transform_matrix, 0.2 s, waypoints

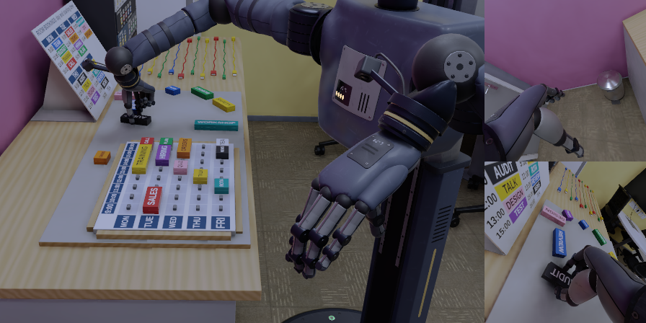R 352 -652 30, 0 0 -100, -68 -73 0, 20, tips 15 22 124, 15 71 126, 7 44 74, -10 40 66, -21 39 59. L 440 360 276, 0 0 -100, -100 0 0, 96, tips 15 12 123, 21 -106 124, 4 -106 125, -13 -107 122, -28 -104 102. Base. Camera 790 743 638, -44 -77 -46, -88 48 3
right matrix: 0.733 -0.680 0.000 0.352 -0.680 -0.733 -0.002 -0.652 0.002 0.001 -1.000 0.030; gripper: 0.020; thumb: 0.015 0.022 0.124; index: 0.015 0.071 0.126; middle: 0.007 0.044 0.074; ring: -0.010 0.040 0.066; little: -0.021 0.039 0.059
left matrix: 0.001 -1.000 -0.002 0.440 -1.000 -0.001 -0.001 0.360 0.001 0.002 -1.000 0.276; gripper: 0.096; thumb: 0.015 0.012 0.123; index: 0.021 -0.106 0.124; middle: 0.004 -0.106 0.125; ring: -0.013 -0.107 0.122; little: -0.028 -0.104 0.102
base: 0.000 0.000 0.000

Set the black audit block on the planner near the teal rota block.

right matrix: 0.732 -0.681 0.001 0.352 -0.681 -0.732 -0.003 -0.652 0.003 0.001 -1.000 0.031; gripper: 0.018; thumb: 0.015 0.023 0.124; index: 0.015 0.068 0.125
left matrix: 0.001 -1.000 -0.001 0.440 -1.000 -0.001 -0.001 0.359 0.001 0.001 -1.000 0.276
